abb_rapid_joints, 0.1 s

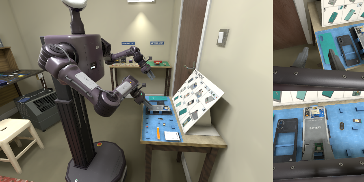R joints 53 8 -88 97 -53 -79 -45, 451 106 48, 70 10 -71, 16 -99 2, 19. L joints -35 55 43 131 -68 -24 -93, 432 377 166, 63 -9 -77, -14 -99 0, 50. Torso joints 731. Base. Camera 559 -687 535, -23 88 -42, 97 24 -2
T_ROB_R: MoveAbsJ [53.3,8.2,-88.3,97.1,-53.0,-78.9,-45.4], vmax, fine, tool0;
T_ROB_R: g_MoveTo 19.3;
T_ROB_L: MoveAbsJ [-34.7,55.0,42.9,130.6,-68.3,-23.8,-92.6], vmax, fine, tool0;
T_ROB_L: g_MoveTo 49.7;
Set_torso [730.8];
Set_base [0.0,0.0,0.0];

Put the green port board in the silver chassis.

T_ROB_R: MoveAbsJ [53.5,8.3,-88.4,97.1,-52.8,-78.8,-45.3], vmax, fine, tool0;
T_ROB_R: g_MoveTo 26.3;
Set_base [0.0,0.1,0.0];
